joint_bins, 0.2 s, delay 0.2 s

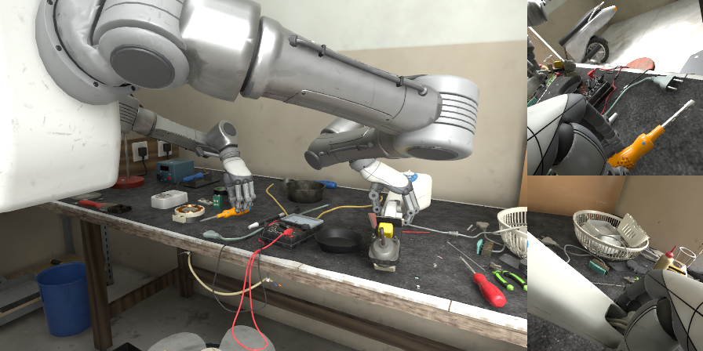R joints 56 54 -72 99 40 -98 146, 692 -352 89, 22 4 -97, 13 -99 -1, 37, tips 15 26 134, 25 81 135, 6 76 136, -12 74 132. L joints 68 28 -81 33 -51 76 71, 692 105 38, 0 0 -100, 41 91 0, 18, tips 15 -32 134, 23 -65 135, 6 -68 135, -11 -65 131. Torso joints 676. Camera -220 -582 389, 82 53 -22, 54 -84 -1

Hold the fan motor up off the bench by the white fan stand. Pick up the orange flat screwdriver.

127 135 133 141 134 121 129 27 128 128 128 128 128 128 128 129 128 128 127 128 130 131 129 133 128 129 132 9 128 128 128 128 128 128 128 128 128 128 128 128 128
